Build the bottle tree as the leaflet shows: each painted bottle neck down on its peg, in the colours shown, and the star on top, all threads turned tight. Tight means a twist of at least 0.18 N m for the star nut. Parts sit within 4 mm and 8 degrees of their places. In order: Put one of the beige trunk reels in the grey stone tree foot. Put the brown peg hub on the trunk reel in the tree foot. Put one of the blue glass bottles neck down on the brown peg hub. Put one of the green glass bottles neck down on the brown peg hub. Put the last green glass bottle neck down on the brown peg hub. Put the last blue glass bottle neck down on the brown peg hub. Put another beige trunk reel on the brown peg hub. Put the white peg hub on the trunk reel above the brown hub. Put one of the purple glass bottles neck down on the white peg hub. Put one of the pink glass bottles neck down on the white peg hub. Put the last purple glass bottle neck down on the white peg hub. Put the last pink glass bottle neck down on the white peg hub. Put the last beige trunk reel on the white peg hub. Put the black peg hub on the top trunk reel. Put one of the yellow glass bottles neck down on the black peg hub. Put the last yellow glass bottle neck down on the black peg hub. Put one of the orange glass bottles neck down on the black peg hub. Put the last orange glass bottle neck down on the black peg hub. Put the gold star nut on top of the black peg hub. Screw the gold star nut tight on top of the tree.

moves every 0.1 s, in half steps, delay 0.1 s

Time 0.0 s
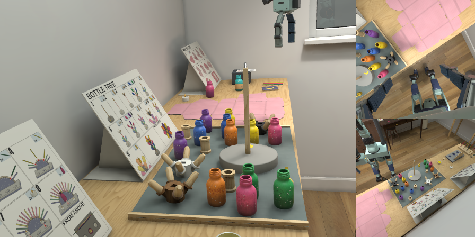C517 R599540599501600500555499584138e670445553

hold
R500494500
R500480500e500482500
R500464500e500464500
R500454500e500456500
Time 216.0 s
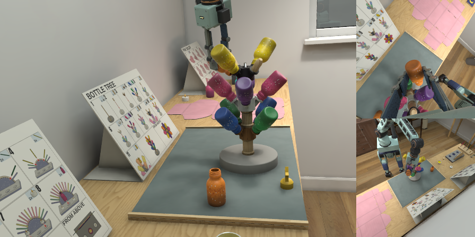C517 R530537537509595531580475555043e607458497

R493406465522524522500
R499432462519520518500
R506468462514514515500e525486457
R509498468508508510500
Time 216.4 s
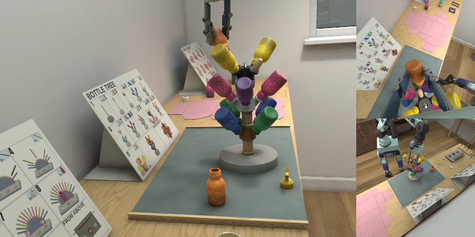C517 R529520529500589545591481538043e615452487

R511516477
R506514490
hold
hold
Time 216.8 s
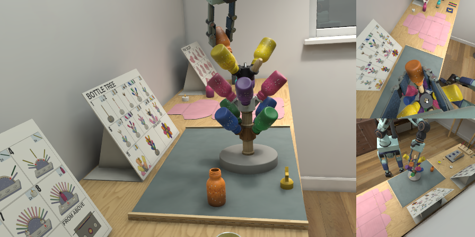C517 R531521525498588547592483535043e619450482

hold
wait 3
R504506493498502499500
R508512486
R509518485
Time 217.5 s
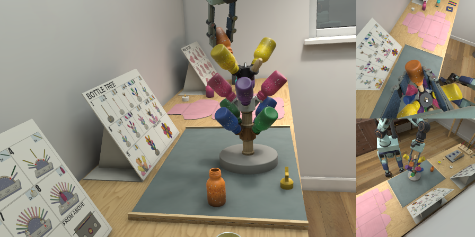C517 R531522524499588547592483534043e619450482

R510520483
R513524482
R514528480
R510524483
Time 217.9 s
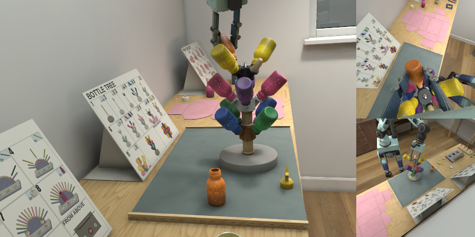C517 R534527520499588547592483534043e620449481

R507518488498500499500
R504510493
R502502497
hold
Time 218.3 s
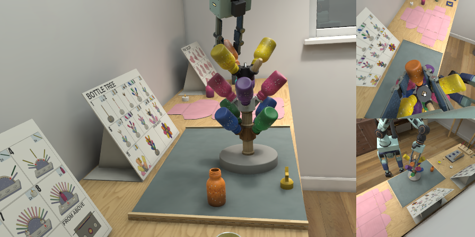C517 R535531518499589546592483535043e621449479

hold
R500498500500500500517
hold
hold
hold
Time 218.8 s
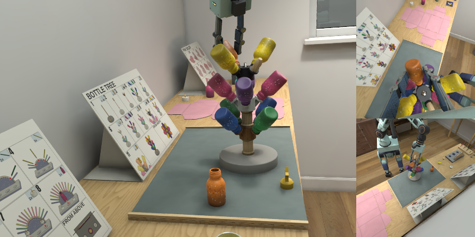C517 R535530518499589546592483535053e621449479

hold
hold
hold
R500486493
R499470483499500502500
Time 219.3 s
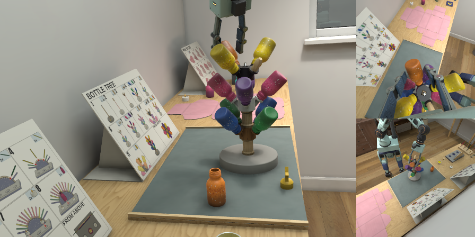C517 R535530518500589546592483535060e621449479

R492446463495494509500
R486430445489488514500
R485436426484480519500
R487456409480470523500
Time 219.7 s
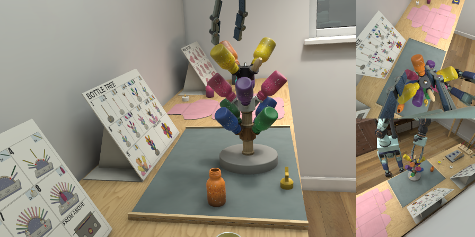C517 R533518508490591541591492541060e626445480

R497494396481460521500
R509532391484452519500
R509560394489448519500
R510574401493446519500
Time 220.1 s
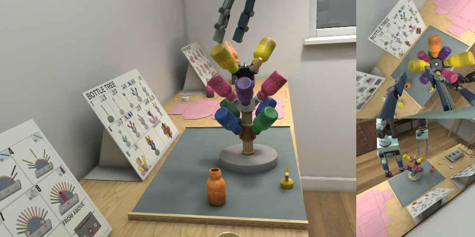C517 R533520486466591521573511568060e640437483

R504586414499446521500
R499594423504446525500
R494600431507448527500
R492606439512450528500
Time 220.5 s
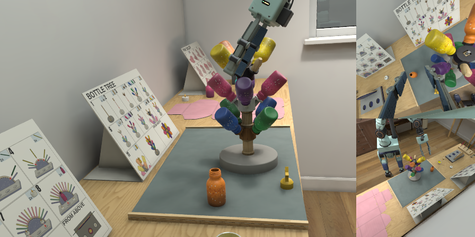C517 R533539467445584504537520591060e645435483

R490612450515452530500
R491616455517454531500e473574356
R490612462518460532500
R482606471518466532500
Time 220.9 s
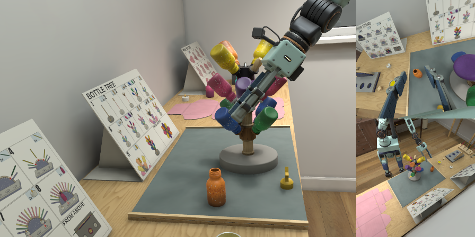C517 R531563456430570490499513599060e640445463

R477598480516474528500
R477592489515480523500
R479568492e475602444
R481544496504496505500e484560472
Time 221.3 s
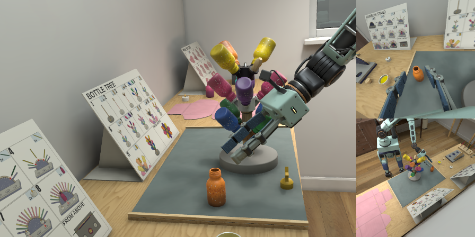C517 R527583451420558484480500598060e633472436

R490520501
hold
hold
R500500500
hold
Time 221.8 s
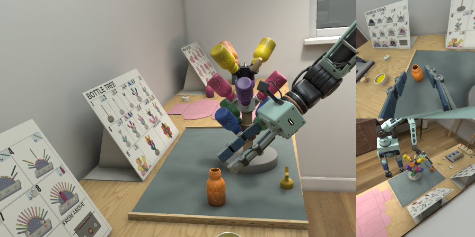C517 R525587451420558484479499598060e631480433

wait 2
R494510499
R488524497
R480542495499500502500
R474554494
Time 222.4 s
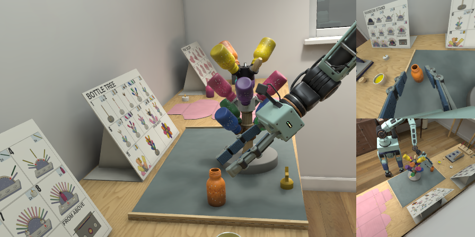C517 R524589451420558484479499598060e629482432

R473554495
R477546496e481548493
R483534497e486536496
R490520497500500500473e495520497
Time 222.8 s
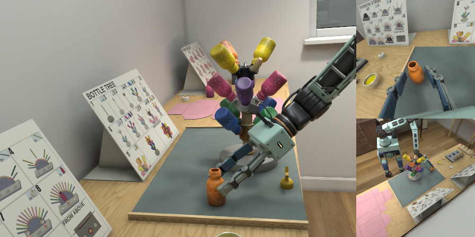C517 R518600449419557484479499598060e624494431

R494510499
R498504499
hold
hold
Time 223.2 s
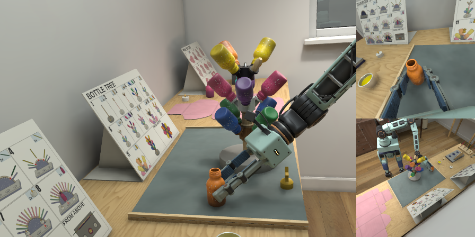C517 R516603449419557484479499598044e623497431

hold
hold
R500486500
R503470499505498499500
R511456497524490498500
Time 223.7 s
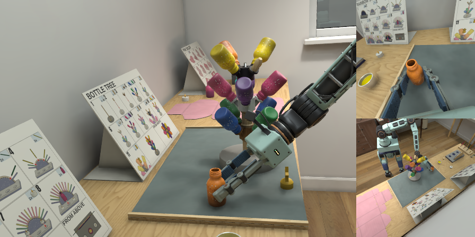C517 R517602449420557484479499598043e623496431

R524456491545478494500
R536470486572466489500e563464477
R545490487588456485500e564476475
R550500483593446480500e546468490
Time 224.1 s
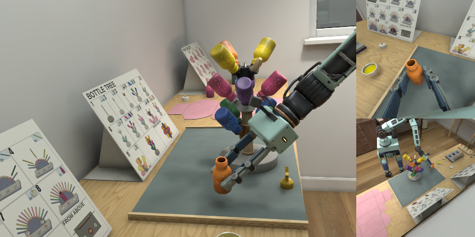C517 R522594447425565491463470588043e632487429

R549504485589444476500
R545508487584444473500
R540508487577446471500
R537506485568448468500
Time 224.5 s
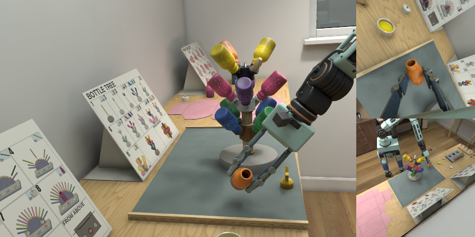C517 R532596444437577511428437530043e636477431

R538506483565446464500
R540510484563444460500
R541518485560444457500
R540526487555446454500e462534510
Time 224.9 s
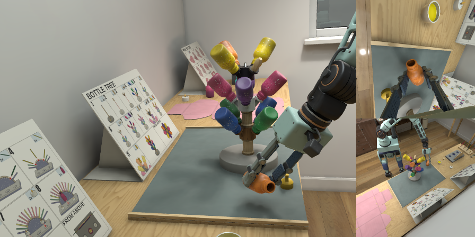C517 R541597441450581529415458469043e622470446

R535534488546454457500e470544496
R523538493530470473500e478542490
R508534498512488491500
R503520499502496497500
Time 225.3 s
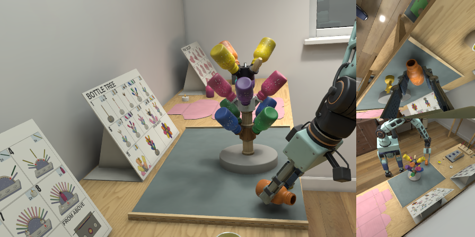C517 R548604438462582543425499434043e615478446

hold
R500500500
hold
hold
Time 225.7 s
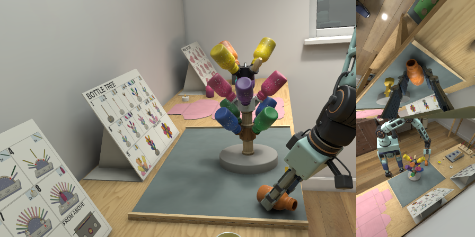C517 R548606438462582543426501433043e615480446

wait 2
R500498500500500500510
hold
R500498500495500497500
R499498502487500487500
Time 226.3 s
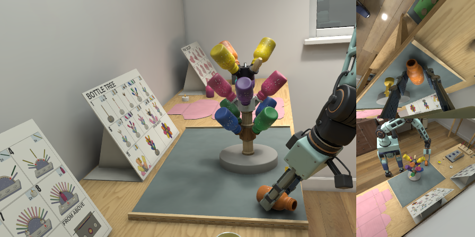C517 R548606438462582542426501433053e615480446

R498498503475500476500
R497500505464500467500
R497500505457500463500
R495498504453500458500
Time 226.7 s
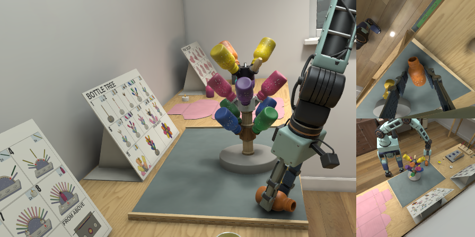C517 R548606439479595524426501433053e607475459

R494498503450500454500
R492500505449500456500
R494500503451500457500
R496500502457500463500
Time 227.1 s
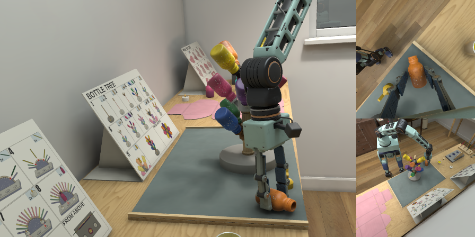C517 R547606440510599489426500433053e593481490

R496502502468500472500
R499502502478500482479
hold
R500502500
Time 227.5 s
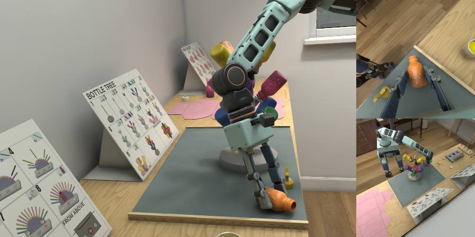C517 R546606440528591469426500433046e587495505

hold
R500500500
R501488498501502498500
R504470498502508497500
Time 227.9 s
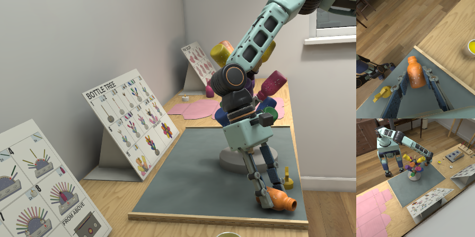C517 R546606440528591469426500433043e587496506

R516448493505532491500
R529434490510556483500
R537430492515574474500
R535434500518582469500
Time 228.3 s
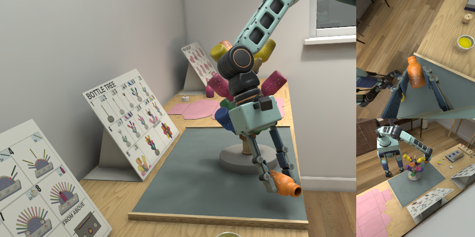C517 R551594438526590466409510459043e590485507

R527428514519586467500
R520420526520586466500
R514416536520582466500
R511412541520580466500
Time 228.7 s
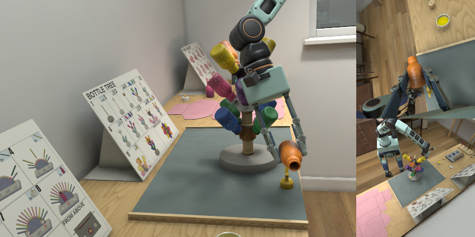C517 R556578442524590463409534524043e599468507

R508410546520578466500
R507410548521580464500
R505412550521580464500
R505412550521578464500
